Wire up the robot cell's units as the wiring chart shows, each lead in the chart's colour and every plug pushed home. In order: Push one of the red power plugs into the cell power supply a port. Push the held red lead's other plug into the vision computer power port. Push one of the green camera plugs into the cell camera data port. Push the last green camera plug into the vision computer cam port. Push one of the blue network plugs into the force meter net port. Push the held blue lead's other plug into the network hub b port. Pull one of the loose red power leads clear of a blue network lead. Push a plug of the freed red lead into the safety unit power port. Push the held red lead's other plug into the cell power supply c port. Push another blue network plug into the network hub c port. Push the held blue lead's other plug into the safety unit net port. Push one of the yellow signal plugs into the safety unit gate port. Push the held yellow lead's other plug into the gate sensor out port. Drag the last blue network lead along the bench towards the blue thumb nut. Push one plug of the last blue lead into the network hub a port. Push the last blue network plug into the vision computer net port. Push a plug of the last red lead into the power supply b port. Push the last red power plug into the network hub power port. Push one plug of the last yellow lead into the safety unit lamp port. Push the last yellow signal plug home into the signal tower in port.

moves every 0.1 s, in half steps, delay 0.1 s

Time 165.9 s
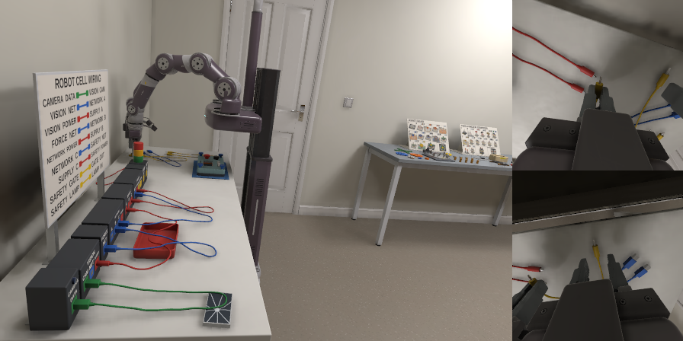C517 R347618678500600500481500598037e389506692 L361618645500600500477500597011e401504637

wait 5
R501498501
hold
hold
hold
R506508500
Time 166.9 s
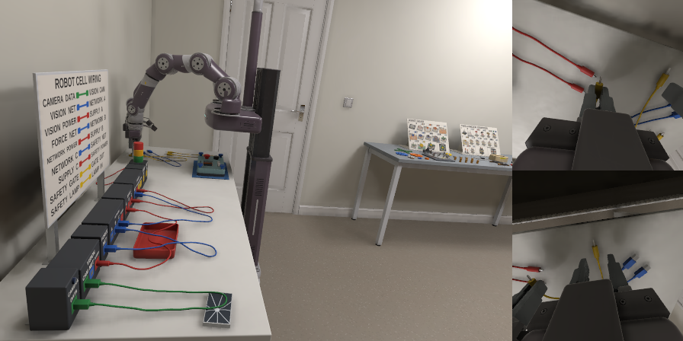C517 R347618678500600500481500598037e389506692 L361618645500600500477500597011e401504637

R507522498499498501500
R508534497
R510540498500498500500
R507536498500498500500
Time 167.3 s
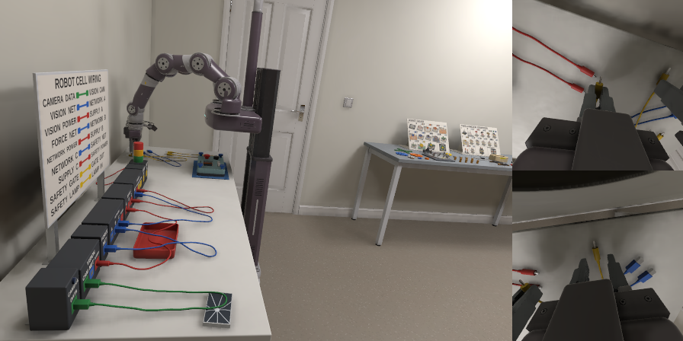C517 R348625678500600500480500598037e388511691 L361618645500600500477500597011e401504637

R503528500
R503518500
R503512500
hold
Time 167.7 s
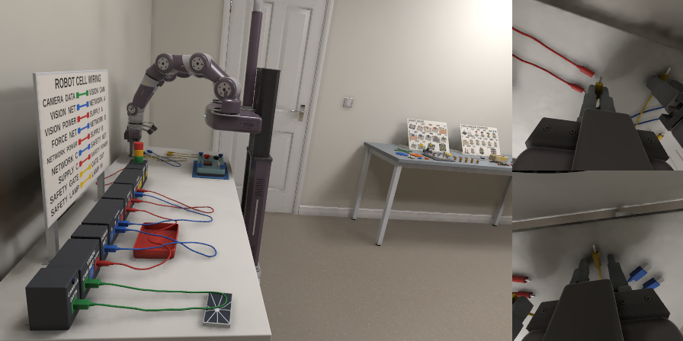C517 R349630677500600500479500598037e387515691 L361618645500600500477500597011e401504637

hold
R500498500500500500463
hold
R503498500
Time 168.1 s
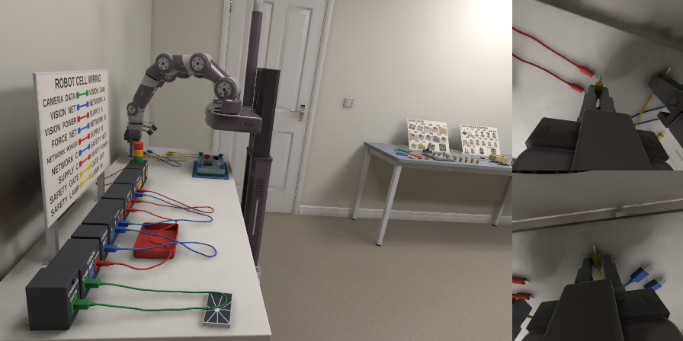C517 R349630677500600500479500598011e387516691 L361618645500600500477500597011e401504637

hold
hold
hold
R503488500
R503480497500498500500 L504498496500498500500
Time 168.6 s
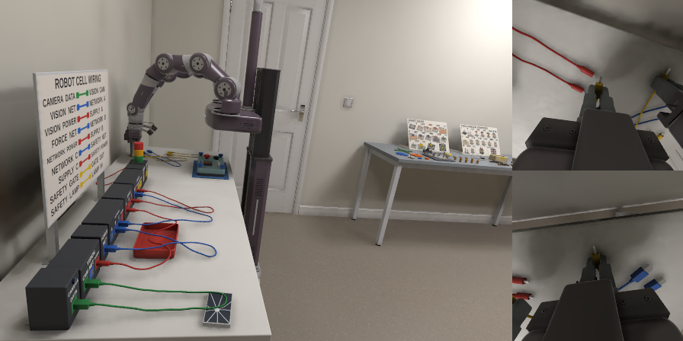C517 R349630677500600500479500598011e387515691 L361618645500600500477500597011e401504637

R511472488500494500500 L516498485500490500500
R522466474500488500500 L529498472500482500500
R532466456500480500500 L545498457500472500500
R543472442500474500500 L557498444500464500500
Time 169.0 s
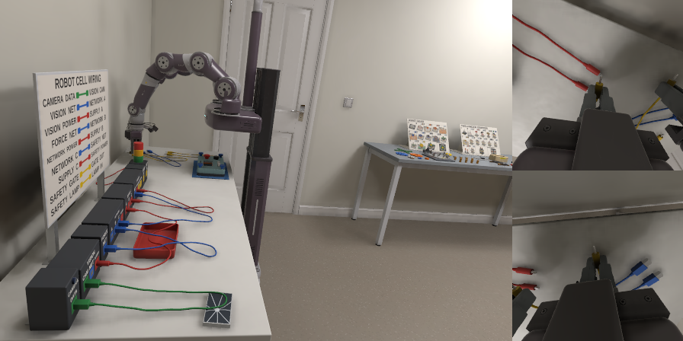C517 R352624673500600500473500596011e390508688 L365618641500600500467500595011e402501634

R551478436501472499500 L564498436500460500500
R555482434501470499500 L568498435499458499500
R561488436500468500500 L572498439499460499500
R568492443499470499500 L575498444499464499500
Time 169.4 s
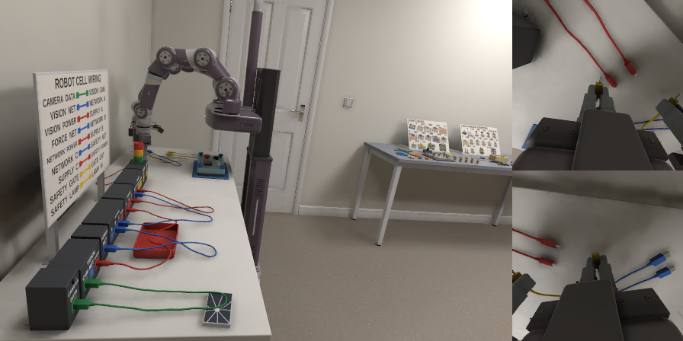C517 R362619660499600501452499588011e397503678 L379618627500600501440499580011e405495625

R574496451499474499500 L578498447499466499500
R576498456499474499500 L580498451499468499500
R573500461500476500500 L577498457499472499500
R565498465500480500500 L569498463499476499500
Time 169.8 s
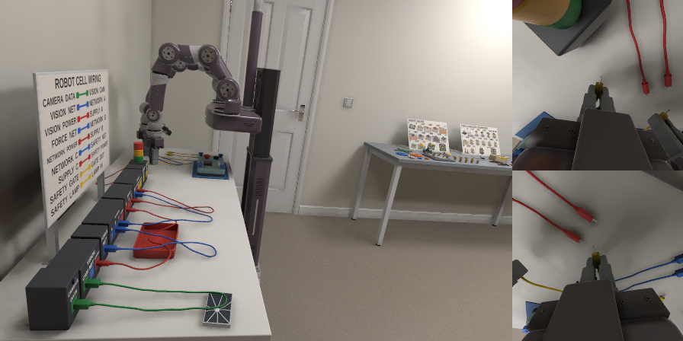C517 R378619649499600500435499576011e405500670 L396618616500600500422500563011e410492616

R549498477499486499500 L550498472500482500500
R531500487499490499500 L530498485500488500500
R514500494 L515498495
L506498500
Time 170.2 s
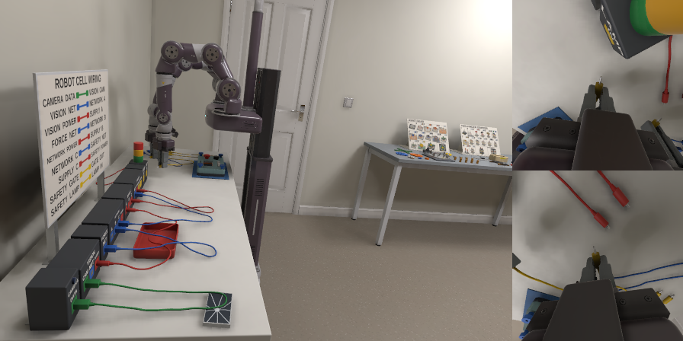C517 R387619644499600500428499569011e409499667 L405618611500600500415500553011e412491612

R501498501
hold
R503496503 L501496501
R503484503 L501486499
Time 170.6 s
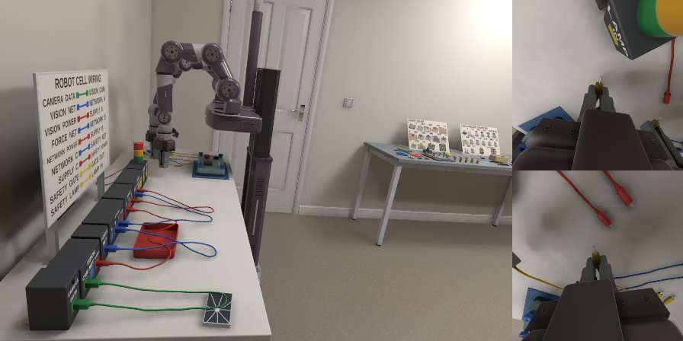C517 R387619644500600500428500569011e409499667 L405618610500600500415500553011e412491612

R503466506500502500500 L503470494500504500500
R508440518501512499500 L503446479500514500500
R511416532501522499500 L507428457500524500500
R518402546500532500500 L510420436500534500500
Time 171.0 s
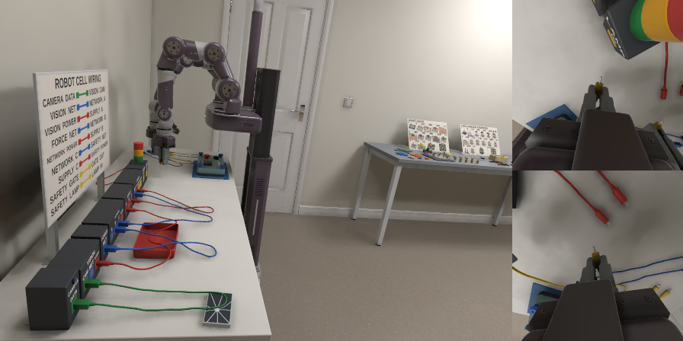C517 R388607648500600500434500575011e412488671 L406607605500600500421500561011e416481608

R521396557500540500500 L512418422501542499500
R524394563501546499500 L510416415501546499500
R525394564503546497500 L512418413499548499500
R523398564501544499500 L513418412499548499500
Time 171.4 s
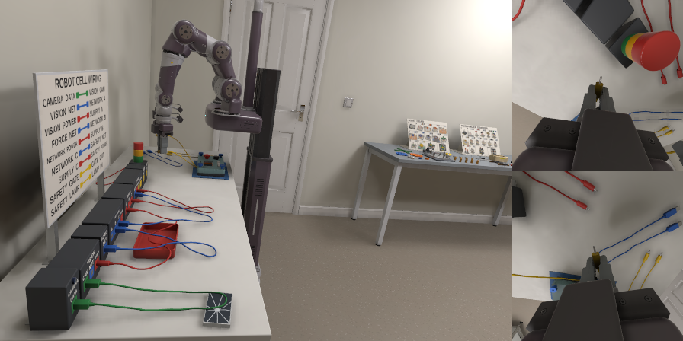C517 R392587658499600499458500591011e422468685 L408592589499600501442499581011e430467598

R521406560501542499500 L512418413499546499500
R518428546501532499500 L512420416499546499500
R511452529501520499500 L512426422499542499500
R506476514501510499500 L509444440499532499500
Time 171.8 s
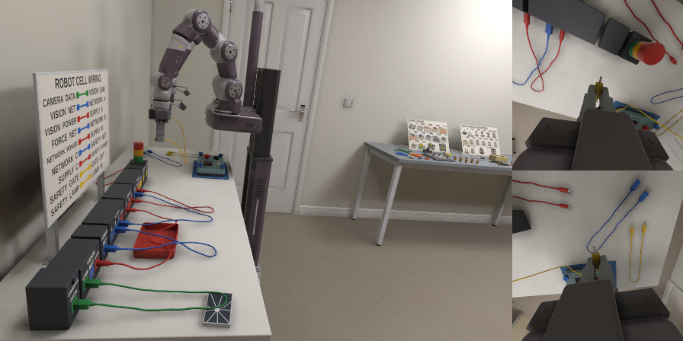C517 R396568670499600500484500599011e431457696 L411572569499600501476499597011e441458595

R503492506501504499500 L504464460499522499500
R500498503 L502482480
hold
hold
